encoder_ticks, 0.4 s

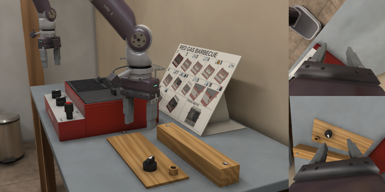R joints 26 64 16 59 1 41 -57, 517 -405 133, -1 2 -100, -51 86 2, 64. L joints 30 28 45 81 0 26 -85, 396 378 178, -1 -1 -100, 82 57 -1, 64. Torso joints 855. Base. Camera 203 -1186 439, 37 89 -27, 92 -39 -2
2341,2776,2235,2720,2059,2518,1395,64,2384,2371,2555,2974,2051,2344,1077,64,855,0,0,2048

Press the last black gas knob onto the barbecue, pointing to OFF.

2376,2941,2168,2562,2049,2570,1306,64,2385,2371,2555,2974,2051,2344,1077,64,855,0,0,2048
